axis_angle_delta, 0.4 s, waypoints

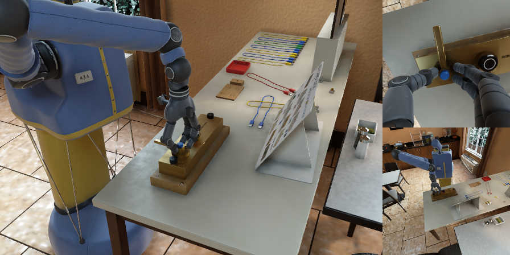R 660 -43 116, -1 0 -100, -1 100 0, 32, tips 0 -29 174, 15 26 177, -15 26 177. Base. Camera 1390 -781 816, -58 63 -52, 74 67 -1

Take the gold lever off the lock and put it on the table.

position: 0.1 -0.3 0.4; rotation: -0.84 -0.30 -0.45 0.5; gripper: 4.4; thumb: 0.0 -0.6 0.3; index: 0.0 0.8 0.1; middle: 0.0 0.8 0.1
base: 0.0 0.0 0.0
